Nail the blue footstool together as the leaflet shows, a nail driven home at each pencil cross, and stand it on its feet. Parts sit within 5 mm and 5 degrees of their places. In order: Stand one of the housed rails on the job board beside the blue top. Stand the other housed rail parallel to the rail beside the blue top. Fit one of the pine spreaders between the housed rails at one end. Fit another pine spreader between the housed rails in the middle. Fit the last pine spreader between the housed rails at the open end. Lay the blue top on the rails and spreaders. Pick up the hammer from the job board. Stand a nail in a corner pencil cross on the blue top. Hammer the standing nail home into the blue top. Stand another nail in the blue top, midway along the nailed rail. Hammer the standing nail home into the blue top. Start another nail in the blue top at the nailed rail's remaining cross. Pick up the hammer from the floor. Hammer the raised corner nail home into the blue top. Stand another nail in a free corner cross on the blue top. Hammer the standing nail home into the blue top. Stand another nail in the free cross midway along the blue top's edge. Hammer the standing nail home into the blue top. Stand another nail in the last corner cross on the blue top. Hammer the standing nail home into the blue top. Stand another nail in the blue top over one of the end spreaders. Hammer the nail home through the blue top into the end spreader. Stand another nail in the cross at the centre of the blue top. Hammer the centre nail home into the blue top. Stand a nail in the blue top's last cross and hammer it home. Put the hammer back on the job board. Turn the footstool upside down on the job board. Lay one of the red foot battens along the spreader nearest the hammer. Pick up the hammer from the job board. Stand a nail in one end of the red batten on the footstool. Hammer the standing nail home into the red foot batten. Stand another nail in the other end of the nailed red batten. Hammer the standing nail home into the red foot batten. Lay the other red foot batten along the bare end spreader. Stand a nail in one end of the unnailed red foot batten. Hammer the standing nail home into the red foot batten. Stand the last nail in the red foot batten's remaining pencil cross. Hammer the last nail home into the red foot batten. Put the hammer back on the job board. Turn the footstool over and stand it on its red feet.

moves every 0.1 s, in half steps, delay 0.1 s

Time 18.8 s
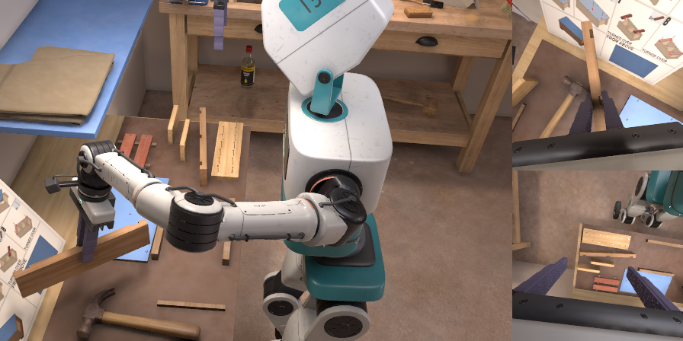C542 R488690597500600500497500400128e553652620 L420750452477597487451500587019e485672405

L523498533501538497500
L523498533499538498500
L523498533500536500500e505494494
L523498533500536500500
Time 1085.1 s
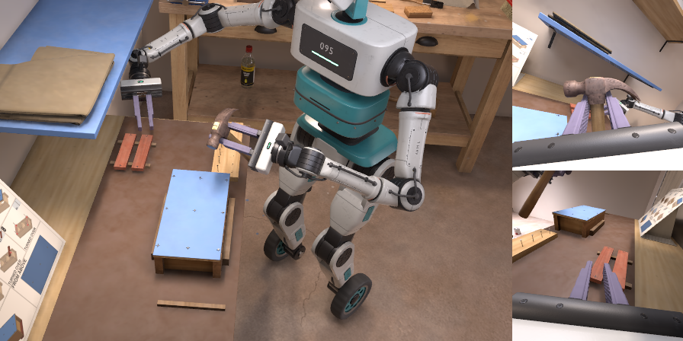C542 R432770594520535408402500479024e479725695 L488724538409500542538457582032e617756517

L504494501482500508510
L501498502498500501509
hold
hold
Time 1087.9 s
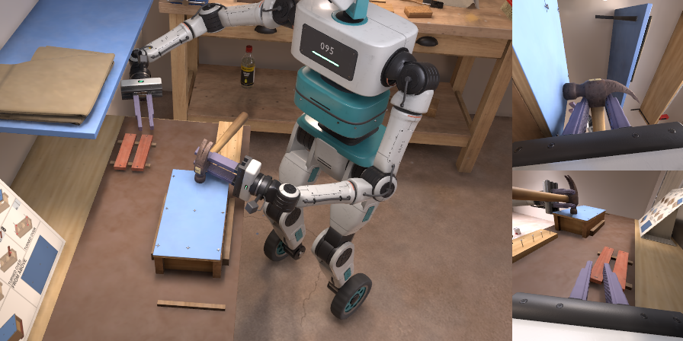C542 R433769594520535408402499479024e479725695 L476748537409485539508402482032e605769541

L518342498484500547500
L504496505500500500500
L475684502524500444500
L473696500526500442500
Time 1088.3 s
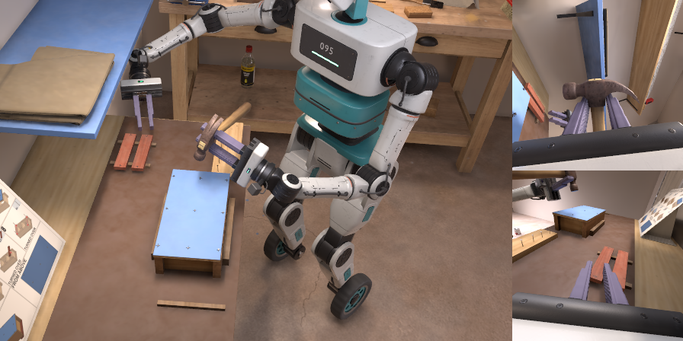C542 R432770594520535408402500479024e479726696 L477736537412475540522403488032e604769541

L506462498495500512500e497498499
L523344501473500548500e479492494
L518342498484500547500e471492501
L503494503500500500500
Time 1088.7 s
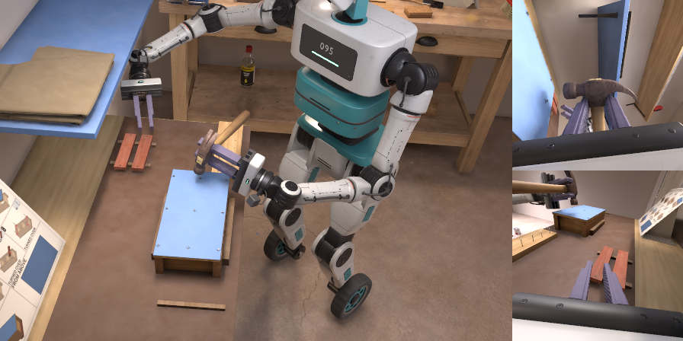C542 R432771593520535408402500479024e479726695 L478729537414469542530405491032e601768540

L475680502525500446500
L475696500526500442500
L506464500495500512500
L525342500475500552500
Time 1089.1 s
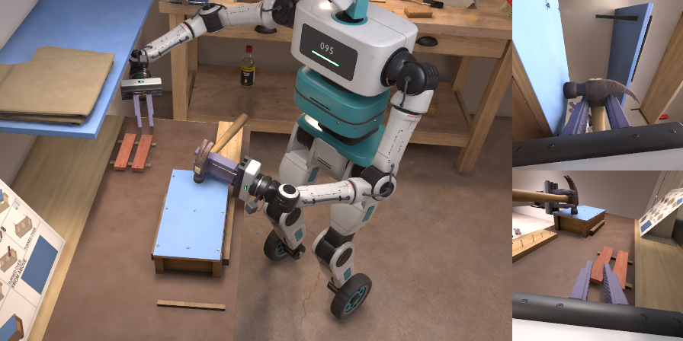C542 R433769594520535408402499479024e479725695 L475748537409485539508402482032e604769541

L520340496484500549500
L503494503500500500500
L475682502524500444500e533506492
L475696500526500442500e530504488
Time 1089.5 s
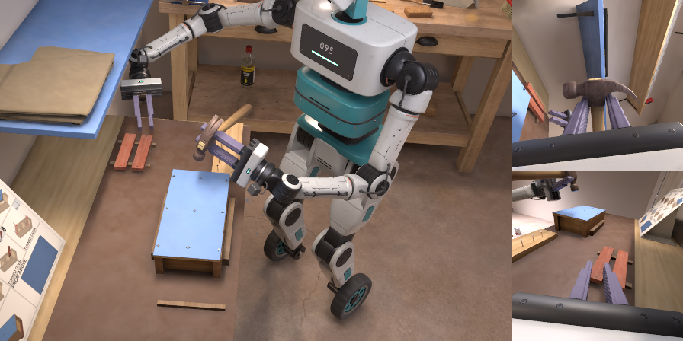C542 R432770594520535408402500479024e479725695 L477736537412475541521403488032e604768540

L508464498496500514500e497500503
L527342500475500552500e475498508
L520340496484498547500e471496503
L503494503500500500500
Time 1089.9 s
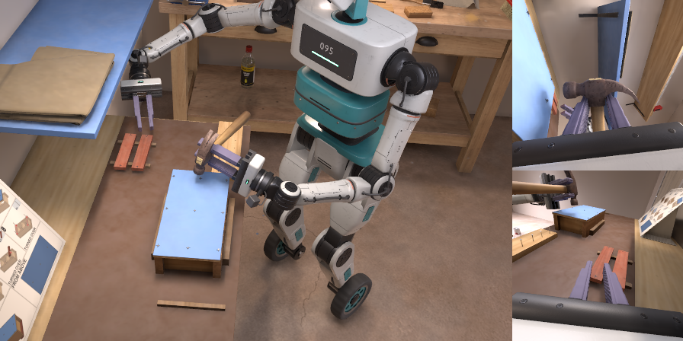C542 R432771593520535408402500479024e479726695 L478729537414469542529405491032e601768540

L475682502525500446500
L473696500526500442500
L506462500495500512500
L525344500473500548500
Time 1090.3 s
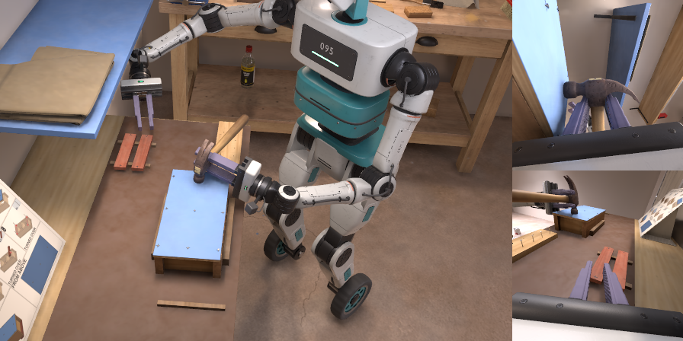C542 R433769594520535408402500479024e479726696 L475748537409484539509402481032e604769541

L520342496482500548500
L503494503500500500490
L475682502524500444490e534504494
L473696500526500442490e530502490
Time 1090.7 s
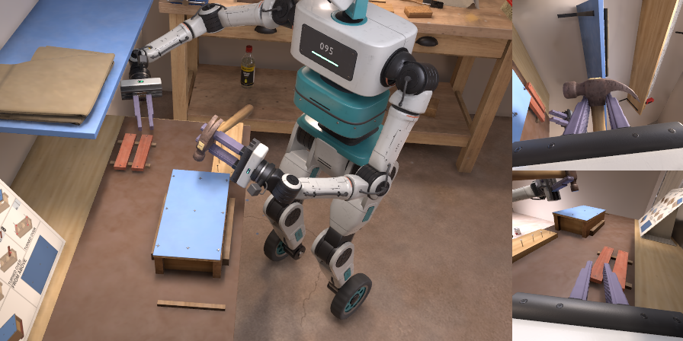C542 R432770594520535408402500479024e479725696 L477736537412476541521403488031e604768540

L506462498496498514500e497500503
L525342500475500552500
L520340498484500547500
L505494503500500500500
